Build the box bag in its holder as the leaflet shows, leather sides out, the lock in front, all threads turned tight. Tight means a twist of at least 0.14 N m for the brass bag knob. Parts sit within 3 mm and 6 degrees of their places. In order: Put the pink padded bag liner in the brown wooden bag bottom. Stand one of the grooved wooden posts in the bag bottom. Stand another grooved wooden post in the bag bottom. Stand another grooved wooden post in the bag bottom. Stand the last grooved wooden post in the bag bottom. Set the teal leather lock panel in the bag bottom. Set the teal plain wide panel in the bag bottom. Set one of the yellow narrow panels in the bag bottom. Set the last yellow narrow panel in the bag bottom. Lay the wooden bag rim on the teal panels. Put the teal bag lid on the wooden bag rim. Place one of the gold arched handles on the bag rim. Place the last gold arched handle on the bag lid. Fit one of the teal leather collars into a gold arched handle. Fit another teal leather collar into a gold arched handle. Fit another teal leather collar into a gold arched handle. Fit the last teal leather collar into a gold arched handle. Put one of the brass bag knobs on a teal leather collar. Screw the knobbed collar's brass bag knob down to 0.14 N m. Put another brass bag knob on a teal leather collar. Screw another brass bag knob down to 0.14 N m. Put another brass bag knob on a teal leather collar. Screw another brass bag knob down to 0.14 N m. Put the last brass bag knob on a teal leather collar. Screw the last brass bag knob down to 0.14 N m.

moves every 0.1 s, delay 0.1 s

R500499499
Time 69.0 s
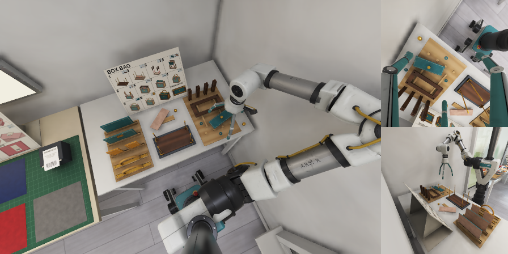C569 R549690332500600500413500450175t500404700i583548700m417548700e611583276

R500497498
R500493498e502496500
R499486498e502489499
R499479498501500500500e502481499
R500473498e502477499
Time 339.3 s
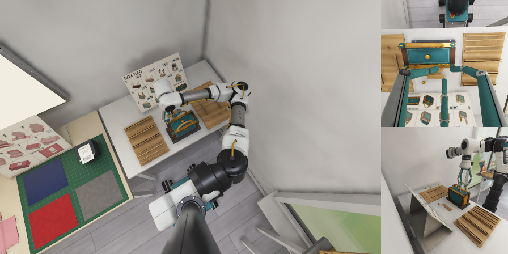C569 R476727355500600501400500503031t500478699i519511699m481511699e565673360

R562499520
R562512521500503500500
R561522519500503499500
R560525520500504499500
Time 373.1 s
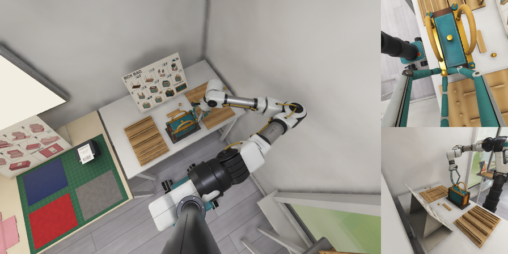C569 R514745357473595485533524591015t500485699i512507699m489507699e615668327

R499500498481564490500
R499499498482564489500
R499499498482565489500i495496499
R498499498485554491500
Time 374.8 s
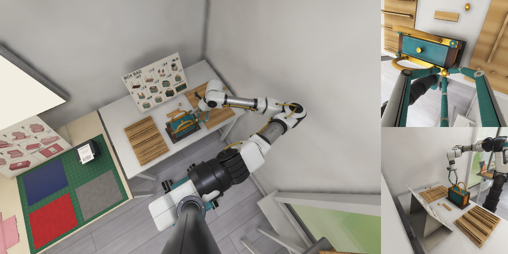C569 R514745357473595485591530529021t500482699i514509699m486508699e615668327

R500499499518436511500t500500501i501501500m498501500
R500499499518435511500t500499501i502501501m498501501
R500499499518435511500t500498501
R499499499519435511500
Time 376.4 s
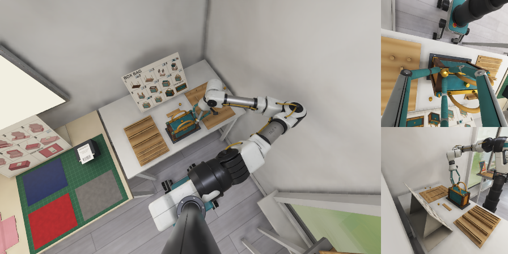C569 R514744357474595484408470474026t500481699i517510699m483510700e615667327

R499499498518435511500
R499499499518435511500
R499499499519436511500
R500499498518439510500
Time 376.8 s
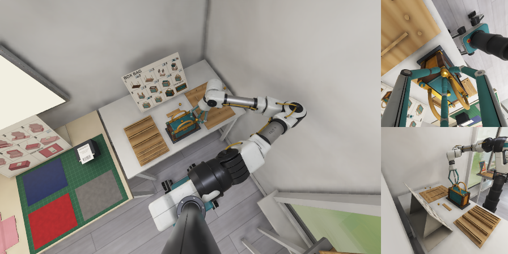C569 R514744357473595484456473414026t500481699i517510699m483510700e615667327

R500499498513456507500
hold
hold
hold
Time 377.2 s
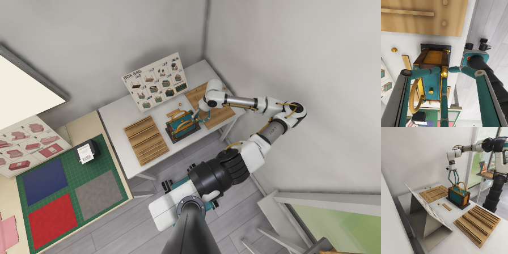C569 R514744357473595485511487401026t500481699i517510699m483510700e615667327

hold
Rt500503500i498499500m503499500
Rt500505500i496498500m505497500
Rt500505500
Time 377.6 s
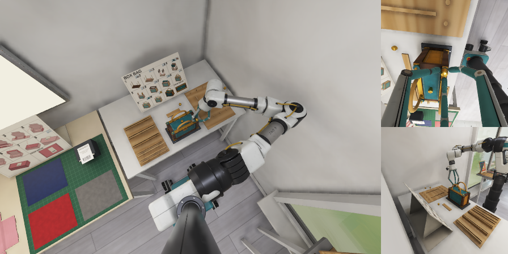C569 R514744357473595485512488402023t500483699i516509699m485509700e615667327

Rt500505500i496498500m505497500
Rt500499500i496498500m501500500
Rt500502499i499499499m503498498
Rt500507497i494496497m508495496
Rt500506498i495497498m507495497
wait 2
R499499499499503499500i495496498
R499499499494521497500
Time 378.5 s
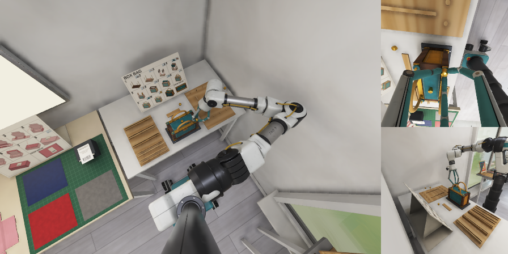C569 R514744357473595485512487402015t500486699i512508699m488507699e615667327

R499499499489541493500
R500499499484557491500
R500499498482564489500
R500499499481566489500
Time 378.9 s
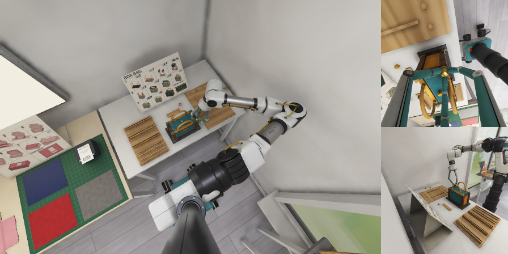C569 R514744357473595485467476409015t500486699i513507699m489508699e615667327

R500499498481566489500
R500499498481566489500i494498498m505493498
R500499498481566489500m504493498
R500500498481566489500i493498498m505492498
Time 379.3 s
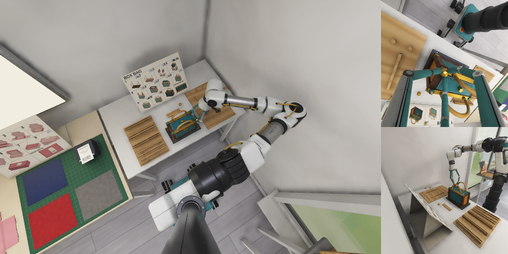C569 R514744357473595484412469464016t500486699i512507699m488508699e615667327

R499500498481567489500t500506499i493496498m506492498
R499500498481567489500i493495497m507492497
R499499498481567489500t500506498i492495497m508492497
R499499498481566489500
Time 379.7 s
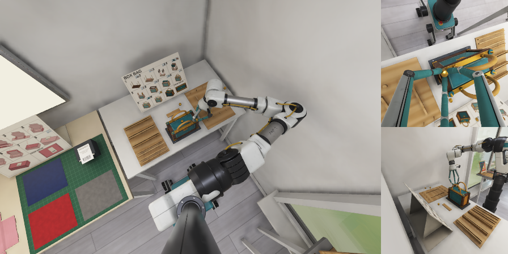C569 R514744357473595484411482541015t500486699i512507699m488508699e615667327

R500499498481566489500m507492497
R500500498481566489500m506491497
R499500498481566489500
R499499498481566489500t500507498i490498497m504489498
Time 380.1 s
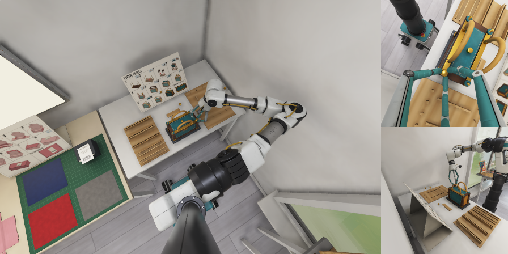C569 R514744357473595484464505593015t500486699i513506699m490509699e615667327

R499499497481567489500
R499499497482567489500t500507498i489500497
R499499499482567489500m507494498
R499500499482566489500
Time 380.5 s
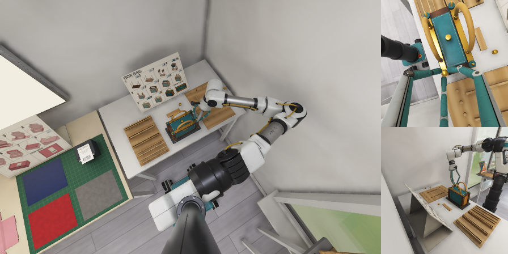C569 R514744357473595484539525588015t500487699i514505699m487506699e615667327

R499500499482564490500i488501497
R500500500485553492500t500504499i487502497m510497497
R500500500489539494500
R500500499492529495500
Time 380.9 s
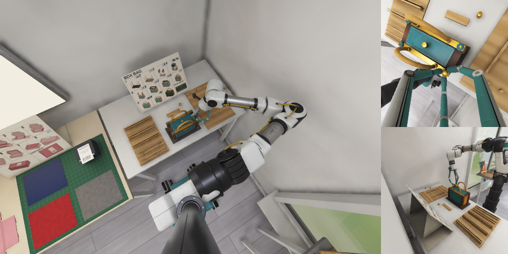C569 R514744357473595484587531538014t500488699i514505699m488506700e615667327

R500500499494524496500m508493497
R500500499494523496500e502493500
R500500499494521496500
R499499499501497500500
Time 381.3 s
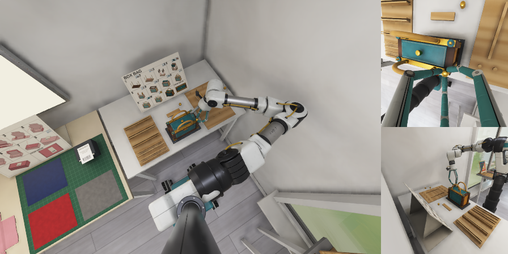C569 R514743357473595485595529509015t500487699i514504699m488508700e616666327

hold
R500499498m508491496
hold
hold
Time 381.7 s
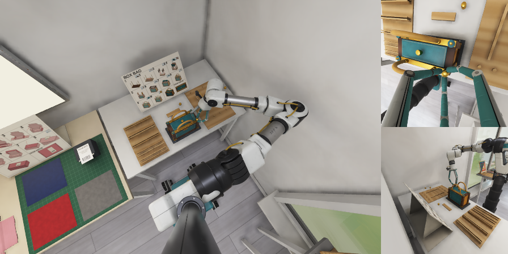C569 R514743357473595485595529515015t500487699i513504699m487507700e616665327

R500499498501497501500t500503499i492501498m506494497
R500499498502494501500t500501499i497501499m502498499
R500499498502491502500t500499500i500501500m499500500
R499499498503488502500t500499500i501501500m499501500
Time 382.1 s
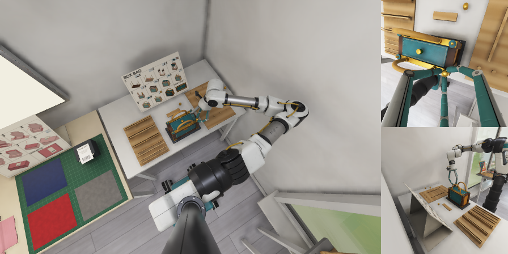C569 R514743357473595485593530519016t500487699i514504699m487507700e616665327

R499499499508474504500t500498500i501501500m498501500
R499499499513457507500t500498500i502501500m498501500
R499499499516444509500t500497500i502502500m497502500
R499499499517439510500t500497500i501502500m497502500
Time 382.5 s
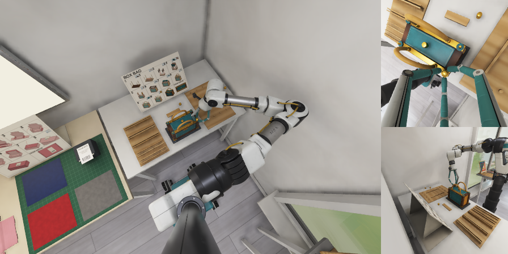C569 R514743357473595485580531551021t500484699i517506699m485508700e616665327

R499499499518438510500i500503500
R499498499518438510500m500500499
R499498498518438510500
R499498498518438510500t500499501m501500500
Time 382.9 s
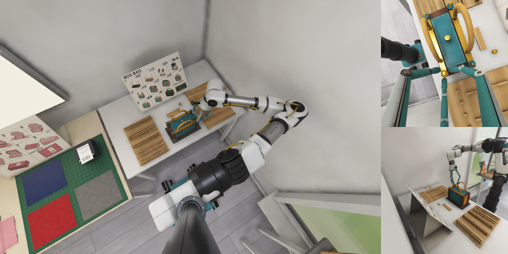C569 R514743357473595485522522595025t500481699i517509699m483510699e616665327

R500499499518437510500i500501500
R499499499517440508500
R498499498514457501500
R496499497511476493500
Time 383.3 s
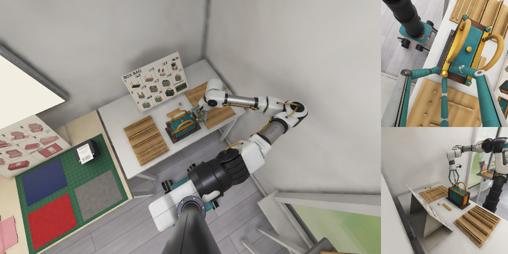C569 R514743357474595485454501589026t500480700i517510699m483510700e615666327

R496500496509492487500
R495500496509498485500
R495500496509500484500
R495500496509500485500
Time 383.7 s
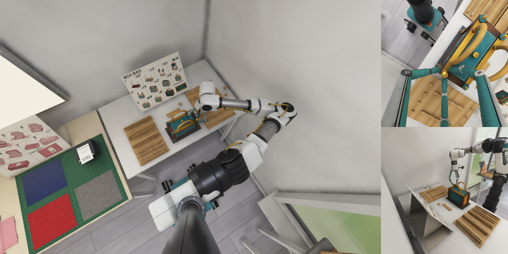C569 R514743356488599492442499582026t500480700i517510699m483510700e610674331

R497500497507500489500
R498499498
hold
hold
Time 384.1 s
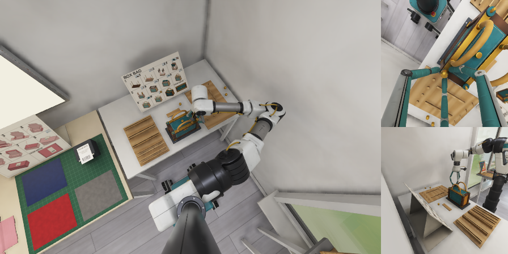C569 R514744356500600499442500582026t500480700i517510699m483510700e603683336

hold
R499499499
R500499500
hold
hold
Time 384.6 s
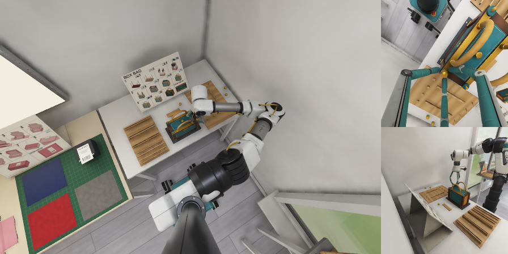C569 R514744357500600500442500582026t500480700i517510699m483510700e602683336

hold
Rt500504500i498499500m503498500
Rt500506500i496498500m505497500
hold
Rt500501499i500500501m501499499
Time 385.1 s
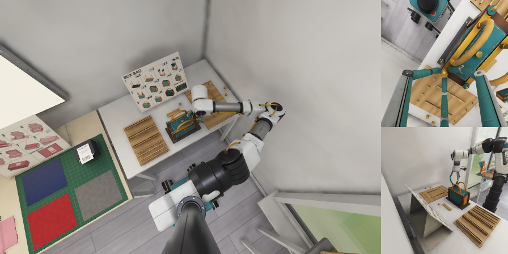C569 R514744357500600500442500582020t500484700i515509699m486508700e602683336

Rt500505498i496498499m505497498
Ri495497498
Rt500506499m506497498
Rt500507498i494496497m507496497
Ri493496497m509495497
Rt500507497i492496497
hold
Ri493496497
Rt500508498i491495497m509494497
R498498498500503500500t500509497i490494496m511494496
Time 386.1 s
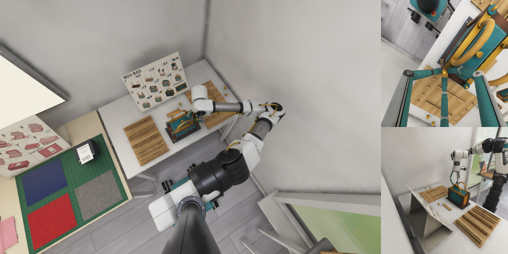C569 R514744357500600500442500582015t500486699i513507699m489506699e602683336

R499498498500507500500
R499498499500510500500
R499498499500512500500m510494496
R499498499500513500500
